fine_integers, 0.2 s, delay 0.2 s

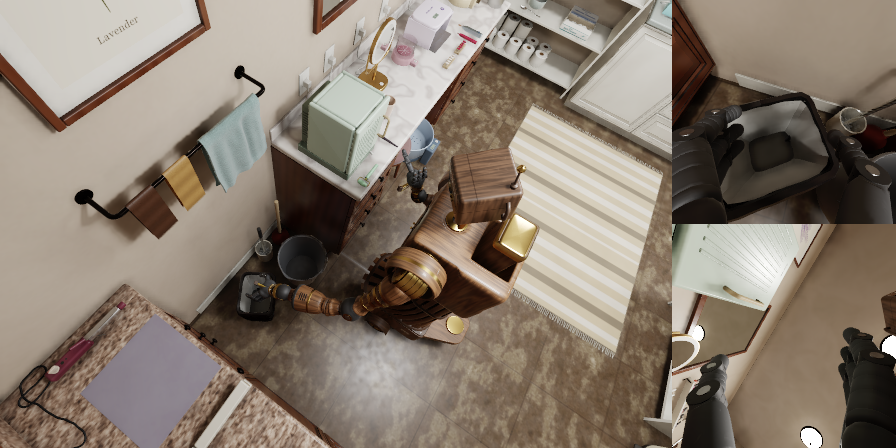R 314 -254 928, 43 9 90, -75 58 31, 126, tips 0 -75 145, 23 74 147, 0 74 147, -23 74 147. L 639 481 373, 69 12 -71, 22 -97 5, 97, tips 0 60 145, 23 -55 147, 0 -55 147, -23 -55 147. Camera 197 712 2105, 16 -40 -90, -82 -56 10
31381,-25411,92817,1336,4580,9460,12610,0,-7534,14507,2303,7371,14671,0,7371,14671,-2303,7372,14670,63891,48122,37334,-28472,-3507,-11749,9738,0,6042,14524,2303,-5537,14659,0,-5467,14674,-2303,-5535,14666

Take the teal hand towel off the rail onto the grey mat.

31400,-25407,92812,1339,4587,9463,12610,0,-7528,14510,2303,7360,14675,0,7360,14675,-2303,7360,14675,65068,43154,45432,-28760,-4001,-15609,6851,0,4871,14535,2303,-3574,14660,0,-3555,14673,-2303,-3589,14664
